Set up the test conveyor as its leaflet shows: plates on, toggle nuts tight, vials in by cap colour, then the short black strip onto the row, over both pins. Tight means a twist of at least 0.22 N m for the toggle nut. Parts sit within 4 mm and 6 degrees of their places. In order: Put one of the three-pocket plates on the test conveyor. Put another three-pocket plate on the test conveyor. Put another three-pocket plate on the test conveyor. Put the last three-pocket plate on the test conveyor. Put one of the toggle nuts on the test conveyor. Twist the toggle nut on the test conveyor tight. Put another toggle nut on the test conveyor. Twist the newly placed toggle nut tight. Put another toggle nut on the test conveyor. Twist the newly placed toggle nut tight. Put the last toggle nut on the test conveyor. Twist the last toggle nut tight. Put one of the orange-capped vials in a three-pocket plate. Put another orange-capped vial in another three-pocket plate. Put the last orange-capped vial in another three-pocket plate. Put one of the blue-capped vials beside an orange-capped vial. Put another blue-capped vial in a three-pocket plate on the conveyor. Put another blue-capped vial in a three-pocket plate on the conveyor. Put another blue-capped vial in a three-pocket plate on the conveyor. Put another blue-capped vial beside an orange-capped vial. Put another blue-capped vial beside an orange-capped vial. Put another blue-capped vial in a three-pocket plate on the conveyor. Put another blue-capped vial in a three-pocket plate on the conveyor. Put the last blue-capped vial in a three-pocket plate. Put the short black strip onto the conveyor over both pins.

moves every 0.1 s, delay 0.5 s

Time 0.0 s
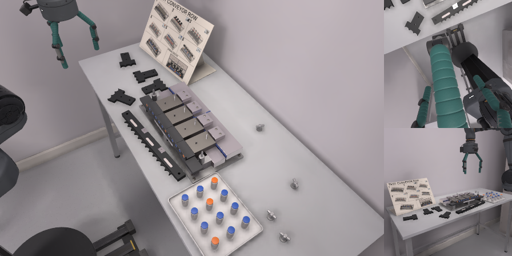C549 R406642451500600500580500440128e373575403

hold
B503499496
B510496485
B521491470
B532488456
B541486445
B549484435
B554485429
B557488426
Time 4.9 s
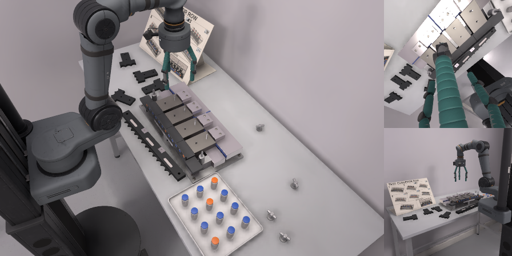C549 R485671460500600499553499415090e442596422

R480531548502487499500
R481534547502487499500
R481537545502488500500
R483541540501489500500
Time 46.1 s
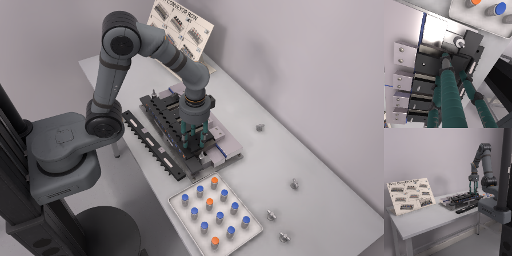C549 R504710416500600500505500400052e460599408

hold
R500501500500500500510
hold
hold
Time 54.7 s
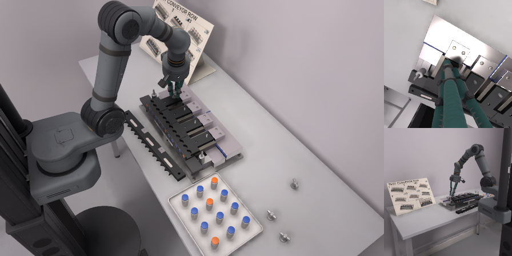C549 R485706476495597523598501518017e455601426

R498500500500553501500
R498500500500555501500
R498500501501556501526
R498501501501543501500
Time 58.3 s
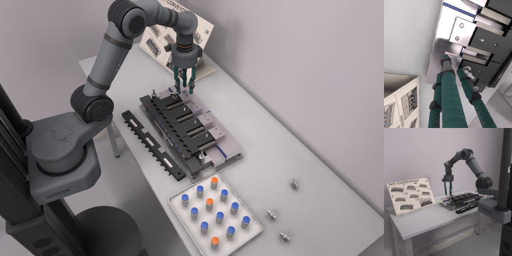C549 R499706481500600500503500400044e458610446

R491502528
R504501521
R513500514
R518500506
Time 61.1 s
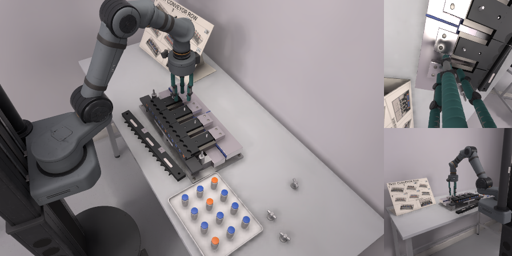C549 R489706474501600501503501400044e449604441

R519500500
R523500493
R528500488
R514500477
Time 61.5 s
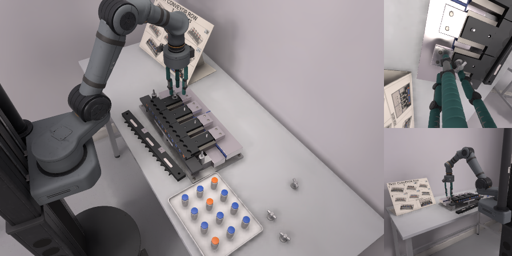C549 R489706483500600499503499400044e451608447

R486500465
R474499470
R484498485
hold
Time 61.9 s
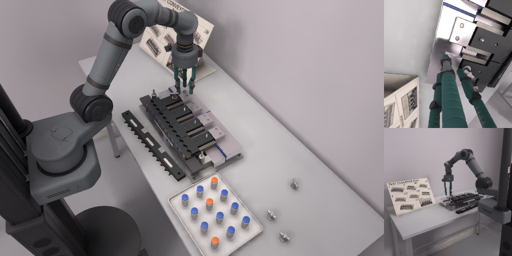C549 R499706482500600500503500400044e457610447

R501502501
hold
hold
hold
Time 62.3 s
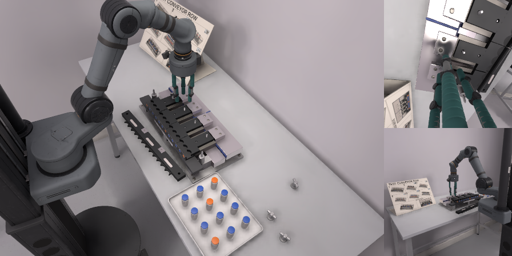C549 R492706470501600501503501400044e452604439

R490501511
R479501519500501500500
R478501514
R485500502500501500460
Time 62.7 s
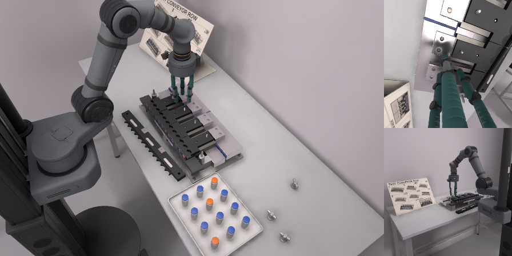C549 R493706471500600500503500400044e452604439

R493500497500500500460
R498500498500500500460
R500500500500500500460
hold
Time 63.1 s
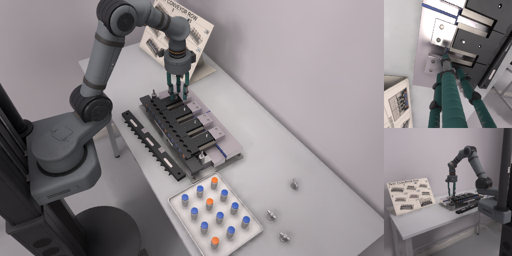C549 R486707476500600500502500400044e448604442

R501500500
hold
hold
hold
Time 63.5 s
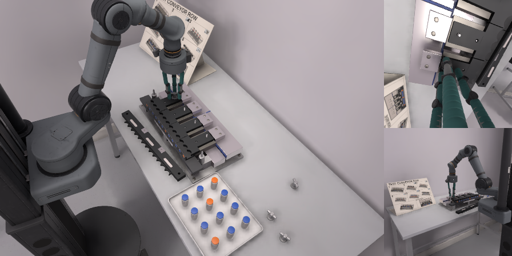C549 R484707475500600500502500400024e446603442

hold
R504499501500504499500
R504499501500523499500
R503500501500544499500
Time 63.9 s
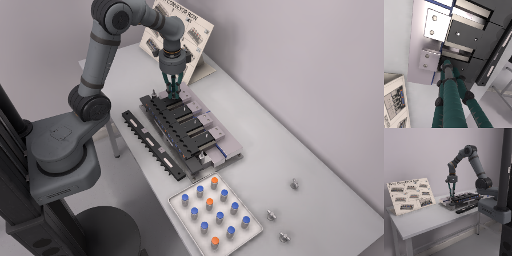C549 R484707475499600500501500400017e446603442

R503500501500555499500
R503500500499557499500
R503500500499558500500
R502500499499557500500
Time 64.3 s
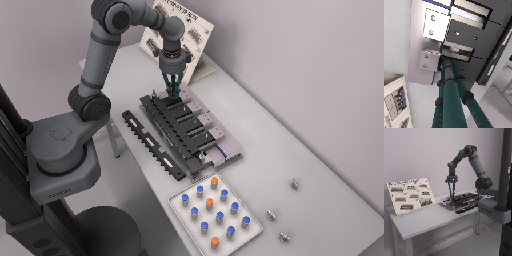C549 R483707475499600500488500401016e446603442

R502500499499557500500
R501500498499555500500
R501500498499546500500
R500500497499534500500
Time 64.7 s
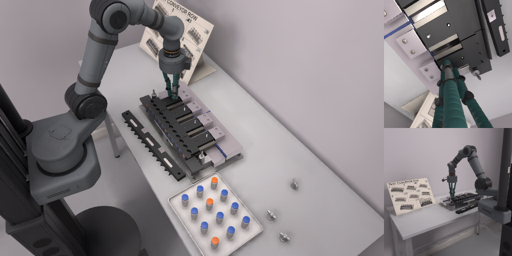C549 R483707476499600500419500441016e444604444

R499500497499519500500
R499500497499508500500
hold
hold
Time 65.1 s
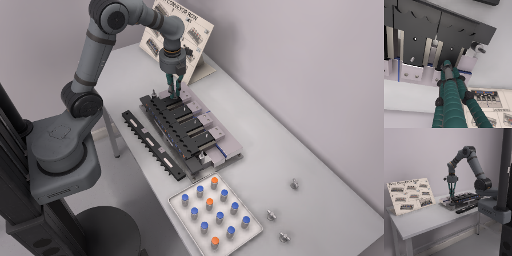C549 R484707477500600501401500513016e443605445

R499500495500510501500
R499500495500517501500
R499500494499514501500
hold
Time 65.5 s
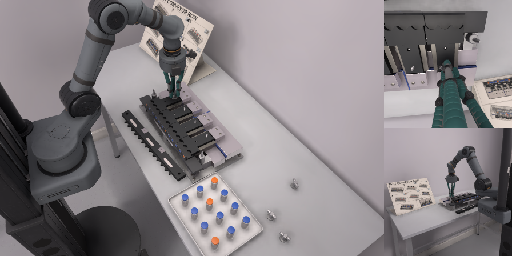C549 R484707477501600500405501530017e442605446

hold
R498500493499502500517
hold
R498500493499501501500
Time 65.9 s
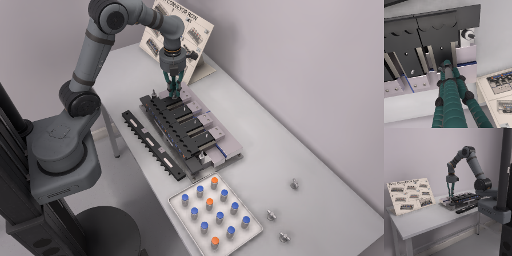C549 R484707478500600501410500544017e442606446

hold
hold
hold
hold
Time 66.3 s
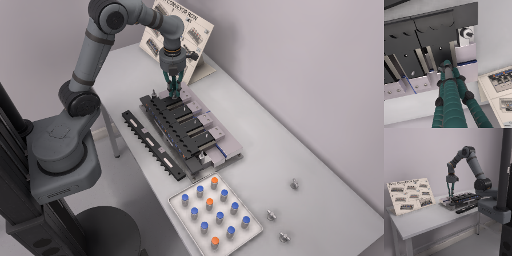C549 R484707478501600501411500546020e442605446

hold
R501485490
R506472483498499501500
R518473469499496500500
R529485455499493500500
R535495449499490500500
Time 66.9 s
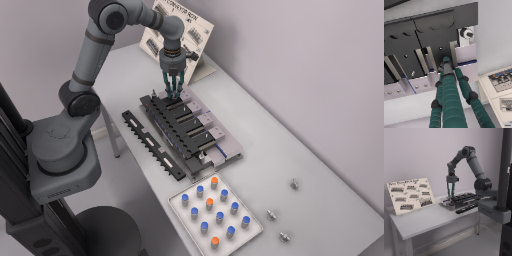C549 R484707478501600502411500545033e442605446

R536499447500488500500
R536501447500487500500
R535502448499487499500
R535504448499486499500
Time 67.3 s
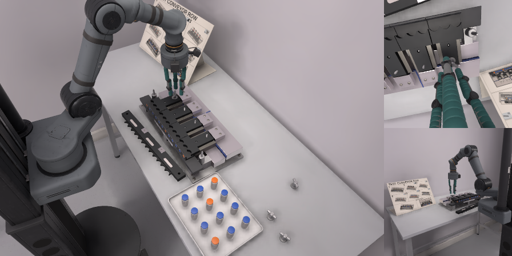C549 R489698468501600500409500542034e444602438

R535504448499485499500
R535505448500484499500e527508477
R535506449500484499500e527509476
R534507449499483499500
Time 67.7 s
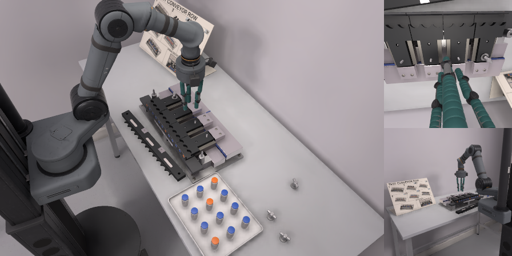C549 R504698446500600500403500525034e454602427

R535508449499483498500
R535508449499484498500
R534509449499484498500
R534510449499484498500
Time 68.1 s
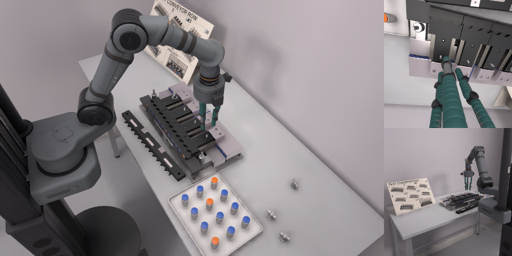C549 R519700424501600500400501503034e466606416

R534511449500484499500
R535511449500485499500
R535513449499486498500
R534515450499487498500
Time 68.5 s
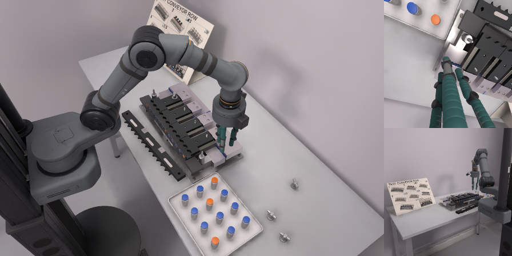C549 R534703402502600499402502478034e479611403

R533516452499488498500
R531518455500490498500
R527519462500492498500
R520520472500494499500
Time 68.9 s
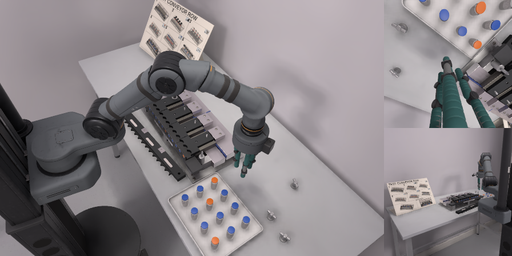C549 R549708380503600499410502456034e492621387

R513518483500496499500
R508512492
hold
hold
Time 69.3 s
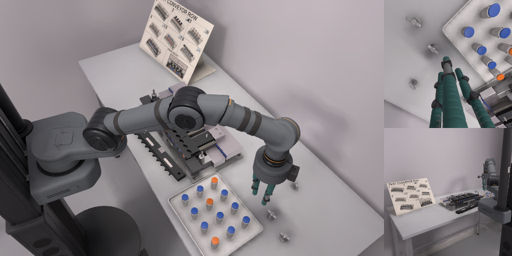C549 R562715360504600499419503442034e503637372

hold
hold
hold
R501510501500496500500
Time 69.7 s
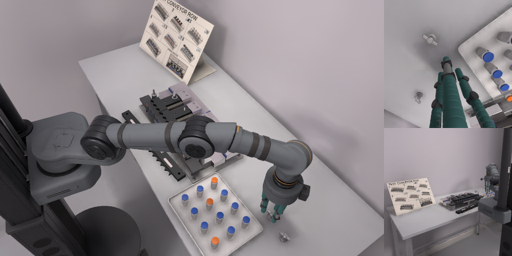C549 R567721353504600499422503438034e506646367

R502518501499492500500
R502517500499494500500
R501510500
hold
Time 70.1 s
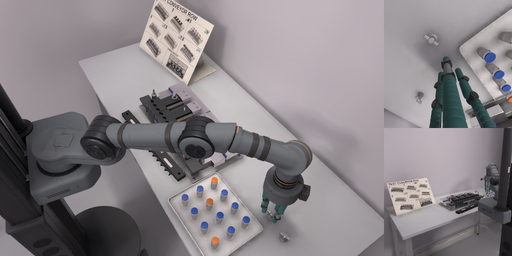C549 R567721353505600499422503438034e506646367

R501501500
hold
R500500500500500500466
hold
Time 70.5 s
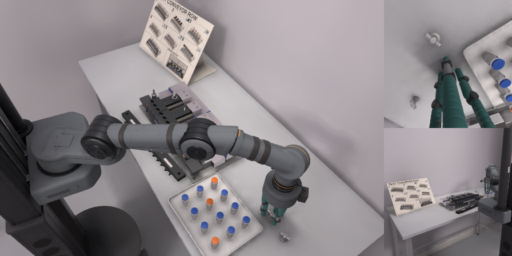C549 R567727353505600499427503432034e507648367

hold
hold
hold
hold
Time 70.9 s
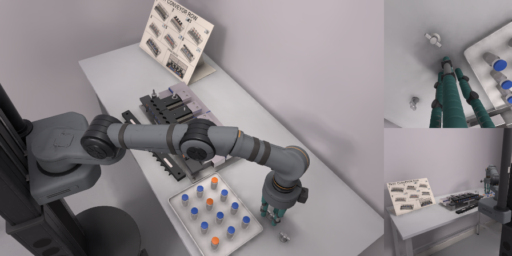C549 R568727353505600499426503432032e507649367

hold
hold
hold
hold
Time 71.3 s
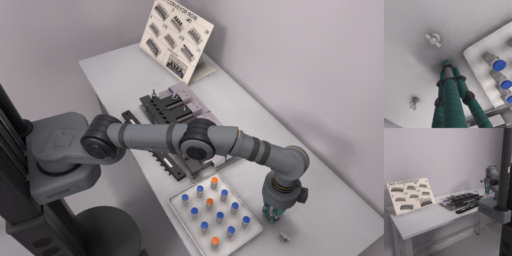C549 R567727353505600499426503432019e507649367

R497486505500497500500
R491471513500493500500
R482465527500486500500
R473468539499480501500
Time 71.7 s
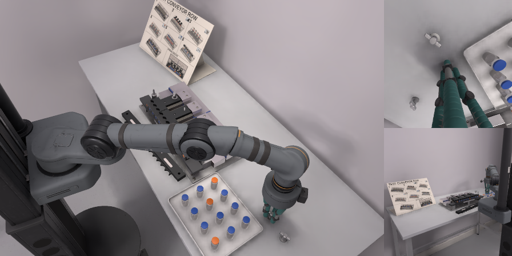C549 R568727353505600499426503432018e507649367

R468474546499476502500
R466478549499473502500
R466482548499470502500
R467484547499469502500
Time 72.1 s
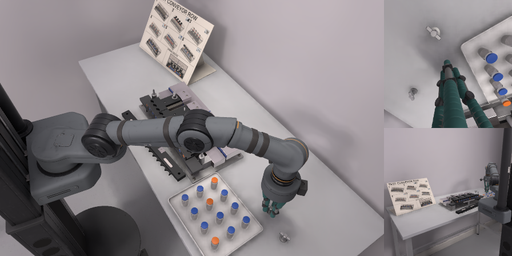C549 R564718359506600500435504425018e503636372

R467487547500468502500
R469489546500468502500
R470490545500468502500
R470490544500468502500
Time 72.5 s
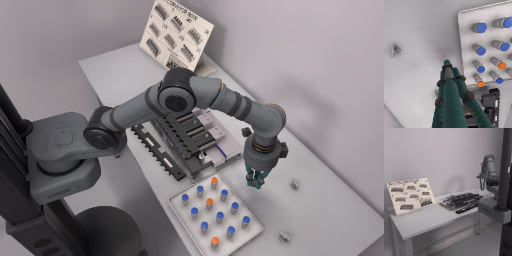C549 R550708379506600500468502405018e491617386

R470491543499468501500
R470492544500468501500
R470493545500468501500
R469494546500468501500
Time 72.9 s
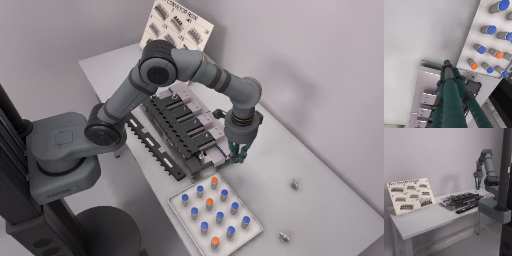C549 R537703398505600501515501401018e479608397

R468495547500468501500
R466495550500469501500
R465497551500470501500
R465499551500472500500
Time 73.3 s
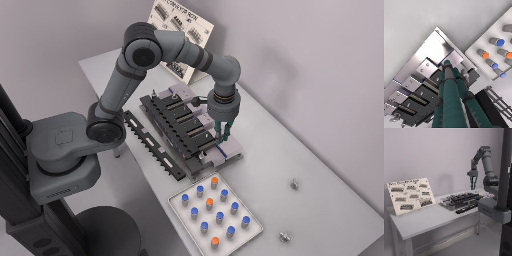C549 R524700417503600502559500419018e469602405

R468501547501477500500
R471504541501482500500
R479509531501487500500
R486512521501491501500
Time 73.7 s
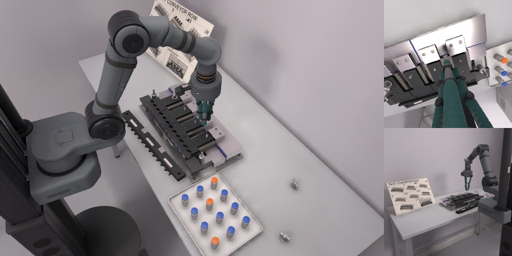C549 R510698438502600503589500454018e460600414

R493508511501495501500
hold
hold
hold
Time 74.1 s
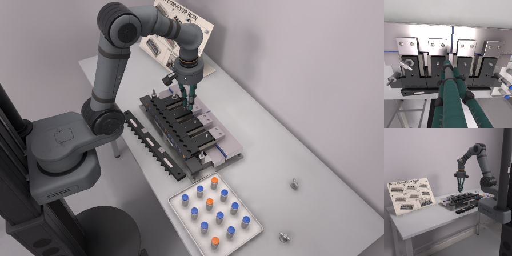C549 R498700455502600503598499481018e455599422

R499502499500501500500
R499505498500502500500
R500506499
R501505500
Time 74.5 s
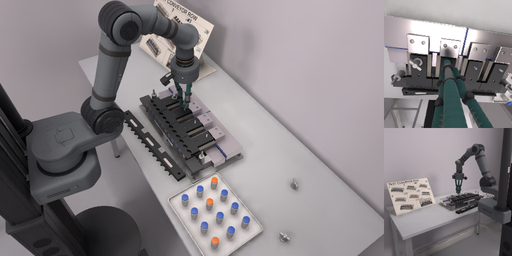C549 R496702458501600504599500486018e455600423

R501504501
R500503500
hold
hold
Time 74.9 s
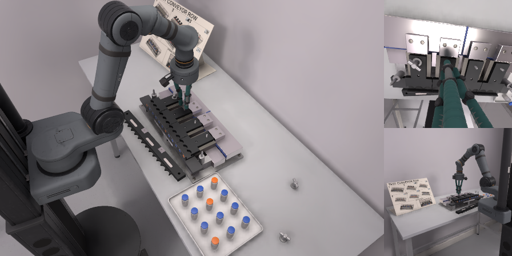C549 R496704458501600504599500484018e456600424

hold
R500503500
R500506500500503500500
R499505499500519500500
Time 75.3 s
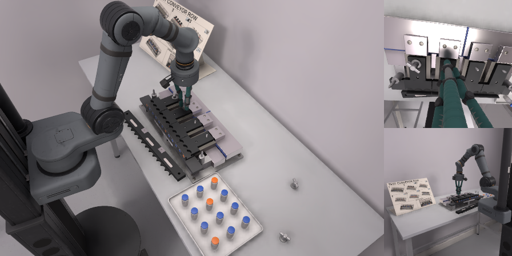C549 R496705458501600504599500484018e456600424

R500501499499537500500
R499500499499545499500
R499500499499547499500e490499509
R499500499499547499500
R499500500499547499500
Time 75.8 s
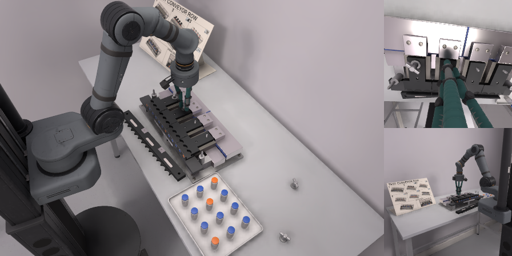C549 R496707458501600505598500479018e457601425

R499500500499547500500
R499500500499544500526
R499500500499528500500
hold
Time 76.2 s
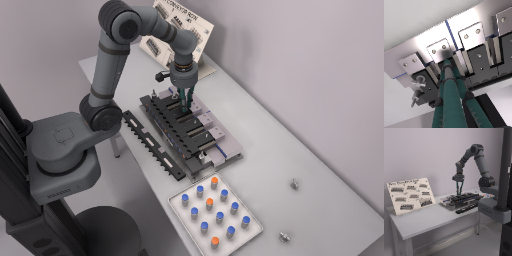C549 R496707458503600504564501423018e453600427

hold
hold
hold
R501500501500500501500
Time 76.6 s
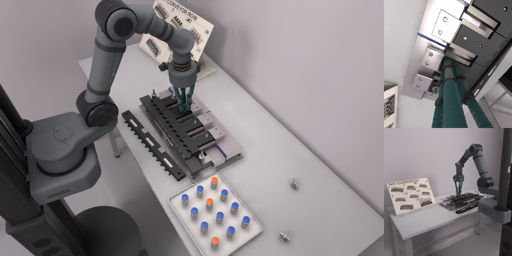C549 R495707457505600501505501400022e451600430

R504499504500500503500
R507498509500499504500
R506499516
R506500520
